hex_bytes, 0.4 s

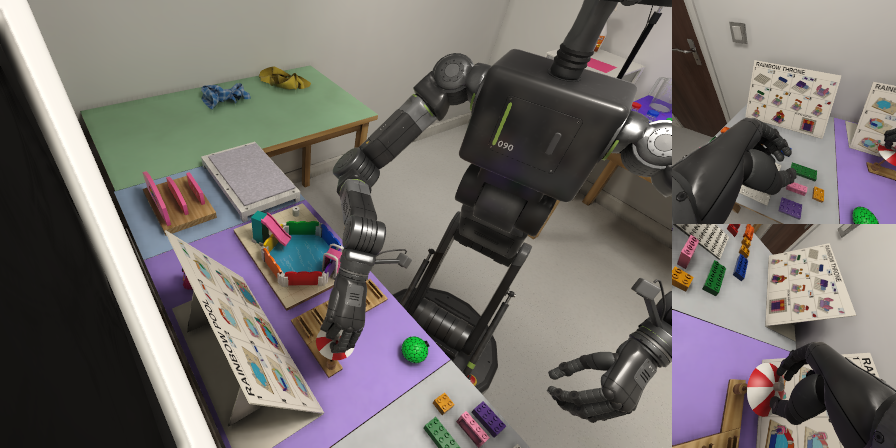R 59 738 427, -31 95 -2, 8 0 -100, 32, tips 15 23 124, 24 70 125, 6 70 126, -10 40 66, -21 39 59. L 420 621 284, -60 76 23, 36 0 93, 18, tips 15 -30 125, 21 -63 125, 4 -63 126, -12 -63 122, -27 -65 109. Base. Camera 884, 5 70 71, 100 -8 0

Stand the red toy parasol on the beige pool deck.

807805804800800800BF77FF8377FF8007C58068007B27F3800800800800800800800800800800800800D20800800800800800800800800800800800800800800800800800800
